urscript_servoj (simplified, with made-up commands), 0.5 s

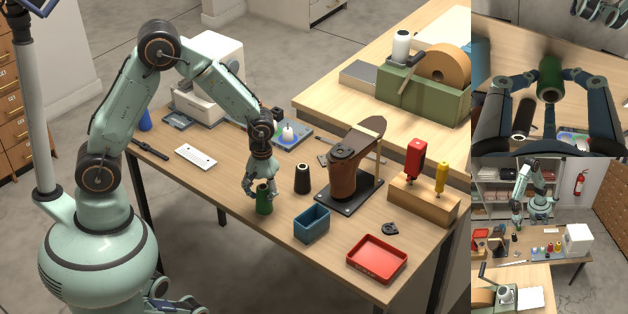R joints 38 21 117 10 36 -121, 314 -267 872, -1 0 -100, 26 97 0, 39, tips 0 -26 147, 25 14 146, -24 15 147. Torso joints 230. Base. Camera -588 -1104 2025, 54 56 -63, 68 -73 -7
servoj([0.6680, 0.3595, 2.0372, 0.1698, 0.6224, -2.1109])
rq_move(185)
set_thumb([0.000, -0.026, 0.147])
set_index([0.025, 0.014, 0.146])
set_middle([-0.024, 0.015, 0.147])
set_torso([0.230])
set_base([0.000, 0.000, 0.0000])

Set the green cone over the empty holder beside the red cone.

servoj([0.5982, 0.3144, 1.9785, 0.1350, 0.7180, -2.0293])
rq_move(211)
set_thumb([0.000, -0.016, 0.143])
set_index([0.015, 0.008, 0.143])
set_middle([-0.011, 0.006, 0.142])
set_base([0.000, 0.000, -0.0001])
